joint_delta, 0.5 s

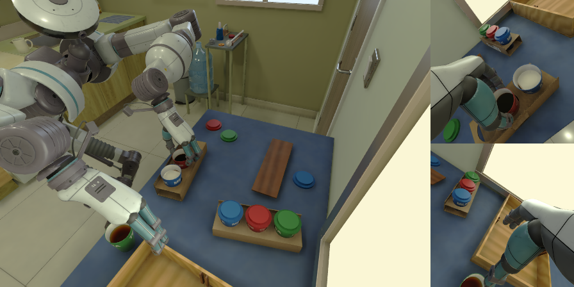R joints 55 139 -37 121 101 -29 43, 527 -623 169, 1 -1 -100, 90 -43 1, 119, tips 24 -12 152, 30 130 153, 6 131 154. L joints 140 2 -94 105 71 -74 76, 578 -314 82, -5 5 -100, -84 54 7, 54, tips 21 -20 153, 30 -95 154, 6 -94 154. Torso joints 282. Camera 725 -859 631, -4 74 -67, 100 3 -3

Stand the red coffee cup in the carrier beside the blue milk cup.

R618456449566421404546472t498514501i500483501m500484500 L499500499499500500500502t500501500i500499500m500499500
